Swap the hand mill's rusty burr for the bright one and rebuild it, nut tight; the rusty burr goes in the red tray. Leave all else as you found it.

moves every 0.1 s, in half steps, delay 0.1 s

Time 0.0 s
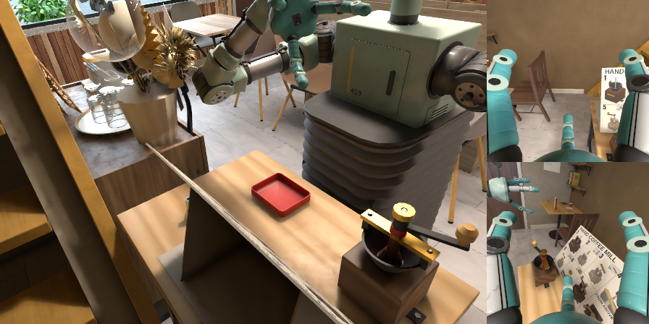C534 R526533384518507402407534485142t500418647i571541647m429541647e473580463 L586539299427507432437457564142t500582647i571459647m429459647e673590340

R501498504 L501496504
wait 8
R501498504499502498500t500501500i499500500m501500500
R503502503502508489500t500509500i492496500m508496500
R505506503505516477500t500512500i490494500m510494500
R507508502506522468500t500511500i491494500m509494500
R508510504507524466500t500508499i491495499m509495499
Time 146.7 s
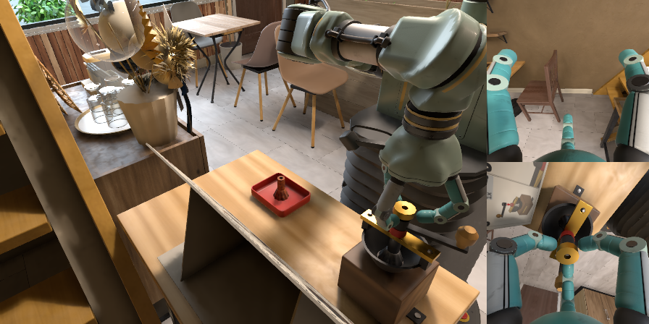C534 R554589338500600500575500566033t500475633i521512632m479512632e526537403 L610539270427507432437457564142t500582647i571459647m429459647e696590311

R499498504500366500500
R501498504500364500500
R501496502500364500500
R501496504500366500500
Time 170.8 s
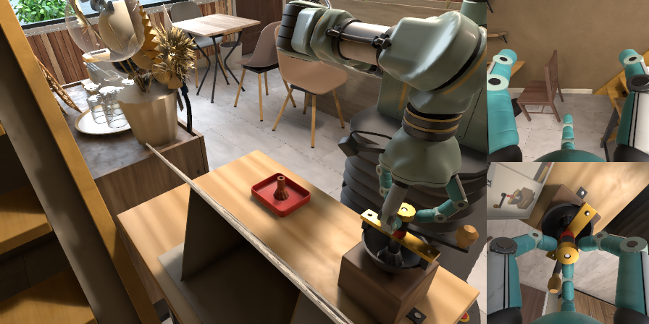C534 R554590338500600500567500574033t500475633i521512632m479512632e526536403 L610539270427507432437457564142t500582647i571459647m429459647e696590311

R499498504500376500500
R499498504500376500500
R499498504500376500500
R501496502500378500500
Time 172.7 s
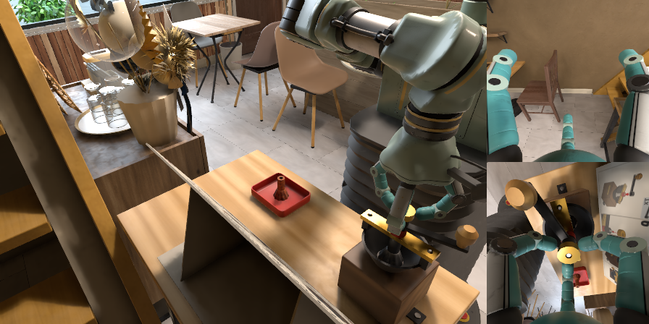C534 R554590338500600500401500513033t500475633i521512632m479512632e528530404 L610539270427507432437457564142t500582647i571459647m429459647e696590311

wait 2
Rt500505500i496498500m504498500
hold
Rt500505500
Rt500499500i501500500m504498500
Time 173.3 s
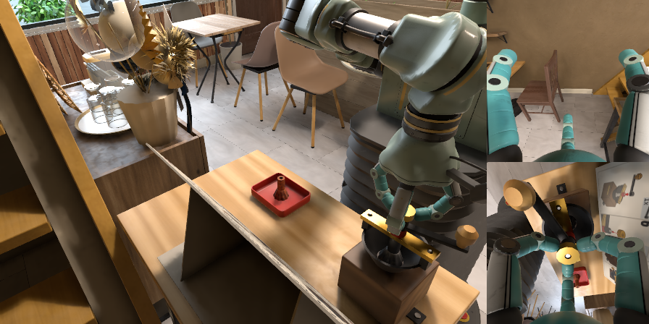C534 R554590338500600500401500513027t500479633i519511633m482511632e528531404 L610539270427507432437457564142t500582647i571459647m429459647e696590311

Ri501500500
Rt500504497i493496496m505497497
Rt500509495i487493493m510494493
hold
R501496504500524500500i488493493m511494493e502510493
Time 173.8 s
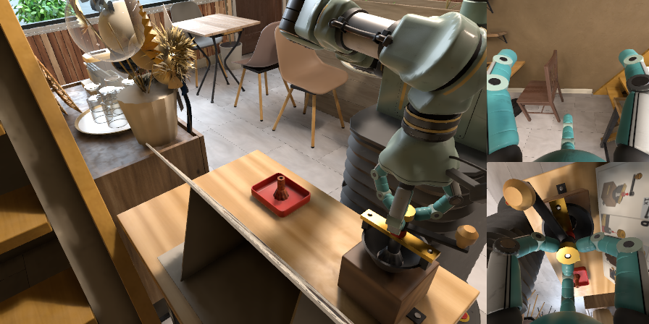C534 R554590338500600500401500513024t500479632i518510632m484509632e528531404 L610539270427507432437457564142t500582647i571459647m429459647e696590311

R501496504500568500500
R501496504500608500500i488494493
R501496504500628500500
R501496504500634500500t500508495i487494492m511493492
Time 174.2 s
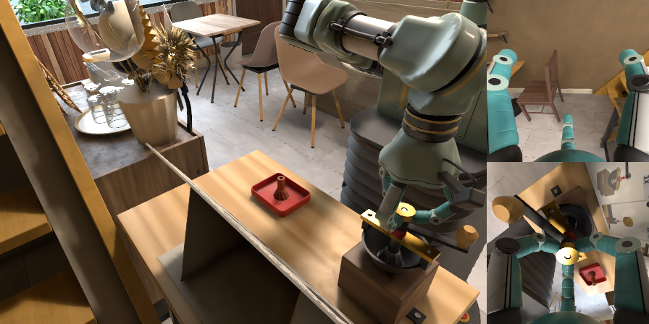C534 R554590338500600500411500545023t500480632i518509632m484510632e527532404 L610539270427507432437457564142t500582647i571459647m429459647e696590311

R501496504500636500500t500510495i485493491m513492491
R501496504500636500500t500511493i484493489m514491489
R501496504500636500500i483492488m515491488e498516494
R501496504500634500500
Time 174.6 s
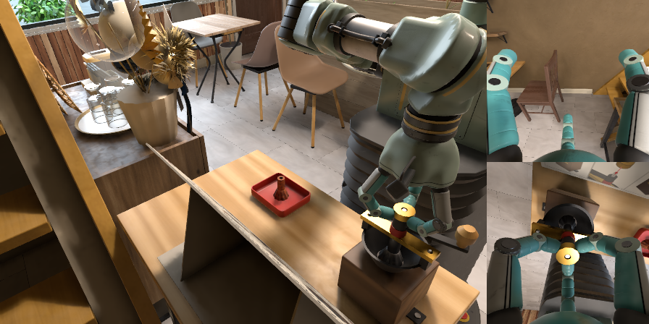C534 R554590338500600500473500596023t500480632i517509632m484509631e527533404 L610539270427507432437457564142t500582647i571459647m429459647e696590311

R501496504500634500500m515491489
R501496504500634500500
R501496504500636500500
R501496504500636500500e497518492
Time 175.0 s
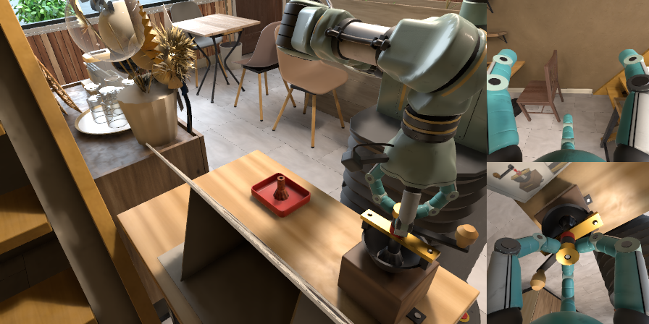C534 R554590338501600500553500585023t500480631i517509631m484509631e526536403 L610539270427507432437457564142t500582647i571459647m429459647e696590311

R501496504500636500500
R501496504500636500500
R501496504500634500500i484493489
R501496504500634500500
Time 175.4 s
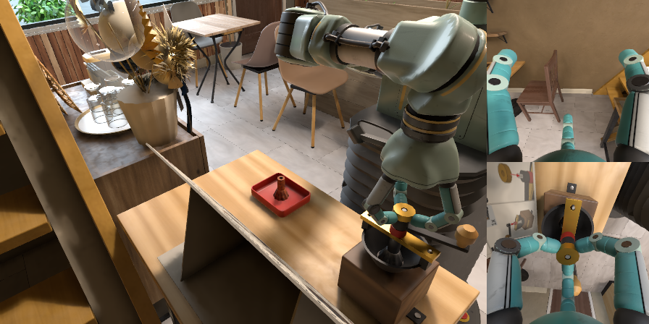C534 R554590338501600500598500517023t500480631i517509631m484509631e525538403 L610539270427507432437457564142t500582647i571459647m429459647e696590311

R501496504500634500500t500509495i485495491m513492491e501522491
R501496504500636500500t500507496i488496493m510493493
R499496504500636500500
R499496504500612500500i487496492m511492492
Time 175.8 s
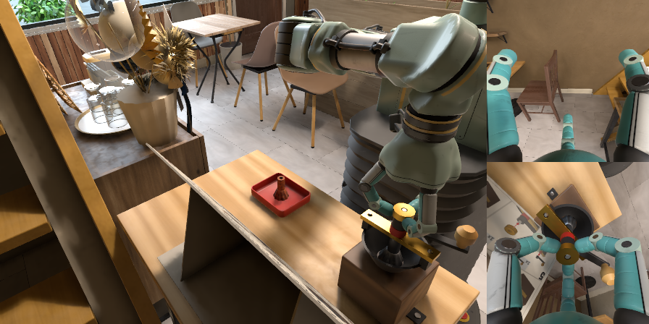C534 R554590338500600500579500439023t500480631i517509632m484510631e524542402 L610539270427507432437457564142t500582647i571459647m429459647e696590311

R499496504500566500500t500509495i485496491m512489491
Rt500510494i484495490m512486489
Rt500511494i483495489
R502496506500502500500m511485489
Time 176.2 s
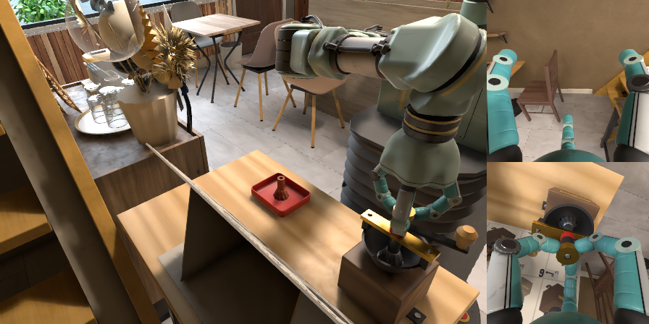C534 R554590338500600500541500409022t500480631i517509631m487513631e524544401 L610539270427507432437457564142t500582647i571459647m429459647e696590311

hold
hold
Rt500506497i491497495m507493495
Rt500500499i500499500m501500500
Rt500498500i501501500m499500500
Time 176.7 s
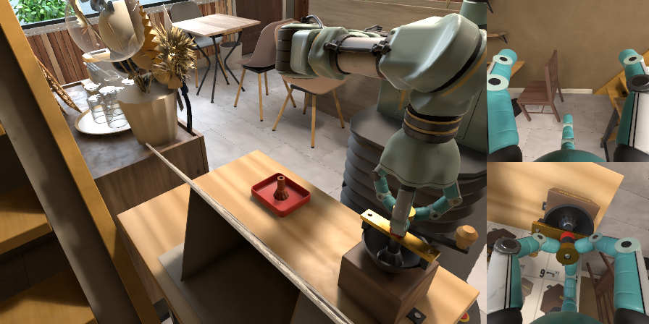C534 R554590338500600500541500409022t500481632i517509631m486513631e524544401 L610539270427507432437457564142t500582647i571459647m429459647e696590311

Rt500497500i502501500m498500500
R501496504t500496500i502502500m497500500
Rt500492500i507504500m492502500
Rt500489504i513508507m482507507
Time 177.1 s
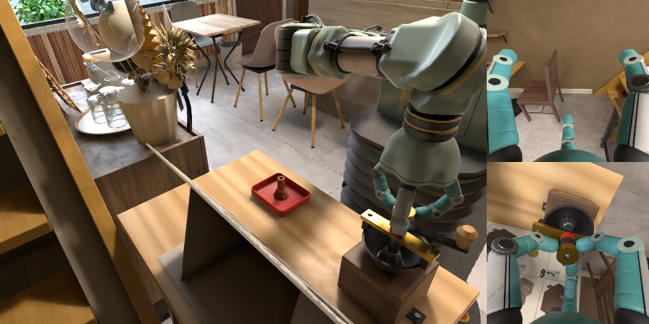C534 R554590338500600500540500408028t500477632i519510632m484515632e524543401 L610539270427507432437457564142t500582647i571459647m429459647e696590311

Rt500485512i516510513m478508513
Rt500479514i519512513m480508512
Rm487505508
hold
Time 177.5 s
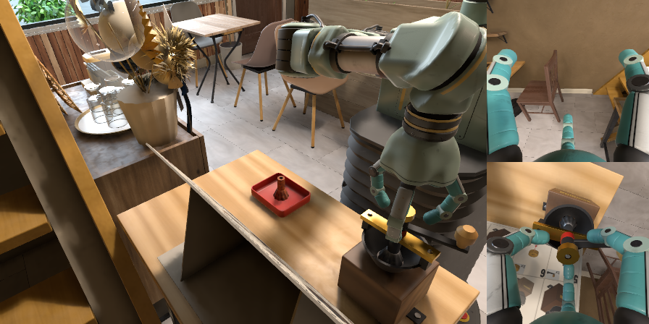C534 R554590338500600500540500408068t500460643i536520643m463523643e524543401 L610539270427507432437457564142t500582647i571459647m429459647e696590311

hold
hold
Rt500499500
Rt500499500
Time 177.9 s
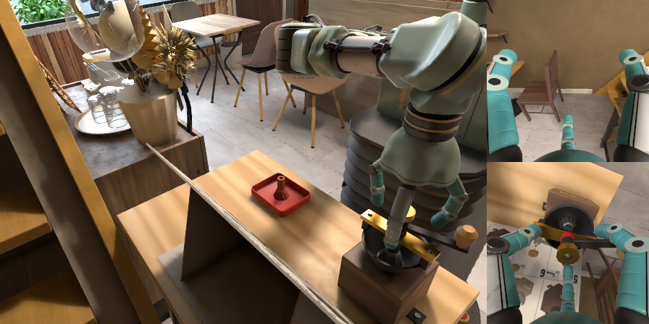C534 R554590338500600500540500409084t500450647i543525646m457525647e524543401 L610539270427507432437457564142t500582647i571459647m429459647e696590311

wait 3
R499496504
hold
R501480504
R501456504
R502432506492500503500
R501420510482500504500
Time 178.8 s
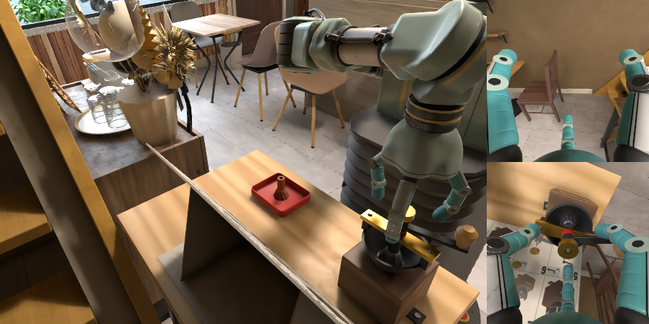C534 R554585338500600500540500409084t500450647i543525646m457525647e525541401 L610539270427507432437457564142t500582647i571459647m429459647e696590311

R504422518470500506500
R504432524460500507500
R505448528456500508500e453506541
R504464524455500509500
